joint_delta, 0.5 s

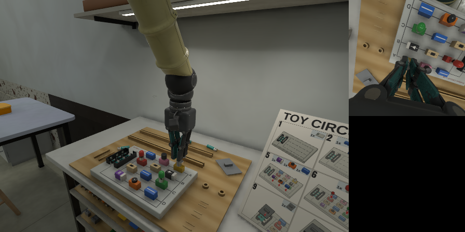R joints 140 21 -19 98 -6 -38 1, 697 -557 902, -1 0 -100, 42 91 -1, 7. Torso joints 595. Camera 197 -602 1213, 93 12 -35, 13 -99 1

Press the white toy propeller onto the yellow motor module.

R500501500500500500499514
